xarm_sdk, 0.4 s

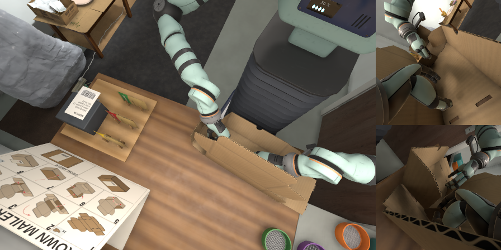R 456 -92 30, 38 -1 -93, 6 100 1, 0, tips 14 32 89, 16 44 90, 6 39 51. L 447 62 35, 24 -1 -97, -15 99 -5, 52, tips 12 -7 104, 16 -72 105, 4 -72 105. Base. Camera 633 -72 662, -27 -20 -94, -56 83 -2
right.set_servo_cartesian([455.6, -92.3, 30.1, 179.6, 22.3, 176.6])
right.set_gripper_position(0)
right.move_thumb(14.5, 32.0, 88.9)
right.move_index(16.0, 44.3, 90.0)
right.move_middle(5.5, 38.6, 51.0)
left.set_servo_cartesian([446.6, 62.4, 35.3, -177.1, 13.4, -170.8])
left.set_gripper_position(552)
left.move_thumb(12.3, -7.1, 104.3)
left.move_index(16.3, -72.1, 105.3)
left.move_middle(3.6, -72.0, 105.2)
base.move(0.0, 0.0, 0.0)

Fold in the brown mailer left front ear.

right.set_servo_cartesian([457.1, -93.3, 17.0, 180.0, 22.0, 176.7])
right.move_thumb(18.5, 51.5, 77.6)
right.move_index(20.1, 27.9, 77.9)
right.move_middle(5.5, 37.8, 53.9)
left.set_servo_cartesian([387.2, 132.0, 93.3, -160.1, 11.9, -148.3])
left.set_gripper_position(586)
left.move_thumb(12.6, -5.5, 103.8)
left.move_index(17.1, -72.8, 104.9)
left.move_middle(3.6, -73.2, 105.2)
base.move(0.0, -0.1, 0.0)
